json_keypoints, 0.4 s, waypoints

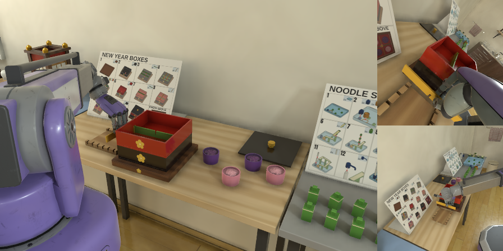R 646 326 85, 0 0 -100, 7 -100 0, 0, tips 16 41 121, 21 57 121, 4 55 122, -12 53 119, -27 57 107. Base. Camera -148 -381 619, 79 42 -45, 47 -88 0
{"arm": {"points": [646.1, 325.8, 204.7, 644.9, 336.3, 84.8, 646.3, 316.4, 84.7], "thumb": [15.6, 41.1, 121.2], "index": [21.0, 56.6, 121.3], "middle": [4.3, 55.4, 122.3], "ring": [-12.1, 53.4, 119.2], "little": [-27.1, 57.1, 107.5]}, "base": [0.0, 0.0, 0.000]}

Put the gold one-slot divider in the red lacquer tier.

{"arm": {"points": [644.4, 298.3, 285.9, 642.4, 308.9, 166.0, 645.3, 288.7, 165.9], "thumb": [16.3, 50.8, 117.7], "index": [20.6, 50.7, 119.4], "middle": [4.4, 53.5, 121.6], "ring": [-11.9, 52.0, 118.7], "little": [-26.9, 57.1, 107.7]}, "base": [0.1, -0.2, 0.000]}
